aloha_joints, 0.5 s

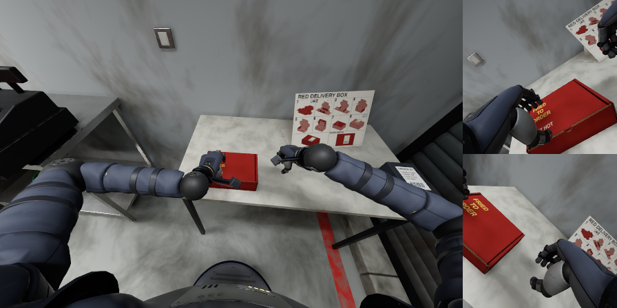R joints 50 51 -61 124 34 -77 58, 504 -171 156, 6 1 -100, 99 14 6, 29, tips 15 25 124, 21 69 125, 4 69 125, -13 70 122, -27 72 109. L joints 64 40 -94 129 4 -82 96, 482 67 150, 33 -13 -93, -94 4 -34, 54, tips 15 -12 124, 21 -82 125, 4 -82 125, -13 -83 122, -28 -85 109. Torso joints 737. Base. Camera 126 5 646, 66 4 -75, 6 -100 0
[1.124, 0.695, -1.644, 2.257, 0.074, -1.429, 1.677, 0.57, 0.015, -0.012, 0.124, 0.021, -0.082, 0.125, 0.004, -0.082, 0.125, -0.013, -0.083, 0.122, -0.028, -0.085, 0.109, 0.868, 0.897, -1.071, 2.163, 0.590, -1.337, 1.009, 0.31, 0.015, 0.025, 0.124, 0.021, 0.069, 0.125, 0.004, 0.069, 0.125, -0.013, 0.070, 0.122, -0.027, 0.072, 0.109, 0.737, 0.000, 0.000, 0.000]

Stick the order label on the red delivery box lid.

[1.122, 0.691, -1.645, 2.264, 0.068, -1.440, 1.679, 0.56, 0.015, -0.012, 0.124, 0.021, -0.083, 0.125, 0.004, -0.082, 0.125, -0.013, -0.082, 0.122, -0.028, -0.085, 0.109, 0.867, 0.905, -1.069, 2.177, 0.591, -1.344, 1.012, 0.31, 0.015, 0.025, 0.124, 0.021, 0.070, 0.125, 0.004, 0.069, 0.125, -0.013, 0.070, 0.122, -0.027, 0.072, 0.109, 0.737, 0.084, -0.007, -0.185]
